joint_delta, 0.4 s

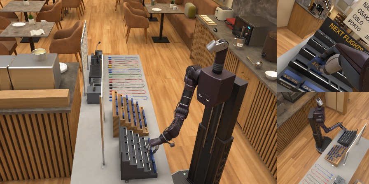R joints 12 -2 -34 91 -38 -73 68, 506 -30 147, 26 -2 -96, 85 -48 24, 8, tips 12 28 105, 20 48 106, 5 49 105, -9 35 47, -18 35 43. Torso joints 906. Base. Camera 1283 876 1379, -49 -68 -54, -82 56 4

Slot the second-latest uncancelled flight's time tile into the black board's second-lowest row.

R610493407317537526631492t501509497i499495498m500497499r500500500l500500500 B500500500
